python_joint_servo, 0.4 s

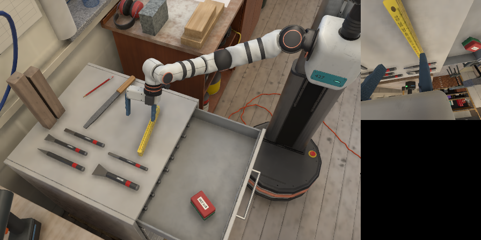R joints 42 58 55 57 -89 -37, 454 -577 936, 42 6 -91, -14 99 0, 96. Torso joints 734. Camera 982 -171 1893, -49 -26 -83, -42 91 -4
arm.servo_j([0.727, 1.017, 0.960, 1.003, -1.548, -0.639])
arm.gripper.move(0.096)
torso.move(0.734)

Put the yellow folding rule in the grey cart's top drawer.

arm.servo_j([0.697, 1.009, 0.944, 1.016, -1.513, -0.660])
arm.gripper.move(0.056)
